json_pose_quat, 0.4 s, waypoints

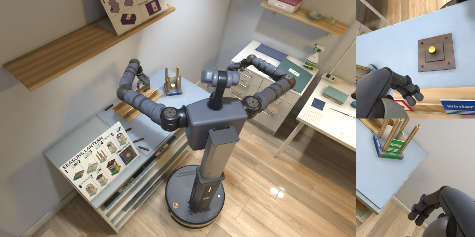R 561 -350 244, 0 0 -100, 71 71 0, 24, tips 15 27 125, 23 67 125, 6 66 125, -10 40 66, -22 39 60. L 590 337 195, 13 31 -94, 34 88 34, 28, tips 15 -25 125, 24 -68 125, 7 -68 126, -10 -41 66, -22 -39 59. Base. Camera -629 374 1415, 59 -16 -79, -21 -98 4
{"right": {"position": [0.561, -0.350, 0.244], "rotation": [0.001, -0.384, -0.923, 0.002], "gripper": 0.024, "thumb": [0.015, 0.027, 0.125], "index": [0.023, 0.067, 0.125], "middle": [0.006, 0.066, 0.125], "ring": [-0.010, 0.040, 0.066], "little": [-0.022, 0.039, 0.060]}, "left": {"position": [0.590, 0.337, 0.195], "rotation": [0.033, 0.182, 0.968, 0.168], "gripper": 0.028, "thumb": [0.015, -0.025, 0.125], "index": [0.024, -0.068, 0.125], "middle": [0.007, -0.068, 0.126], "ring": [-0.010, -0.041, 0.066], "little": [-0.022, -0.039, 0.059]}, "base": [0.000, 0.000, 0.000]}

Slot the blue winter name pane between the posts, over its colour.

{"right": {"position": [0.561, -0.351, 0.244], "index": [0.024, 0.068, 0.125], "ring": [-0.010, 0.040, 0.065], "little": [-0.021, 0.039, 0.059]}, "left": {"position": [0.539, 0.376, 0.128], "rotation": [0.053, 0.415, 0.901, 0.113], "gripper": 0.029, "index": [0.024, -0.069, 0.126], "little": [-0.021, -0.039, 0.059]}}
